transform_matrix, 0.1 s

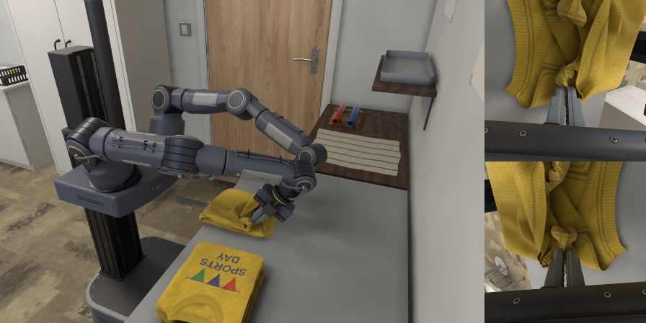R 542 -93 46, -57 0 -82, 82 0 -57, 3. L 542 29 47, -57 0 -82, -82 0 57, 3. Base. Camera 825 -853 693, -35 80 -48, 92 39 -1
right matrix: -0.001 0.820 -0.573 0.542 1.000 0.000 -0.002 -0.093 -0.002 -0.573 -0.820 0.046; gripper: 0.003
left matrix: 0.000 -0.821 -0.571 0.542 -1.000 -0.002 0.003 0.029 -0.004 0.571 -0.821 0.047; gripper: 0.003
base: 0.000 0.000 0.000

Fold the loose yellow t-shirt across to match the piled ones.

right matrix: -0.001 0.830 -0.558 0.542 1.000 0.000 -0.003 -0.093 -0.003 -0.558 -0.830 0.046; gripper: 0.024
left matrix: 0.000 -0.829 -0.560 0.542 -1.000 0.000 0.001 0.029 -0.001 0.560 -0.829 0.046; gripper: 0.024
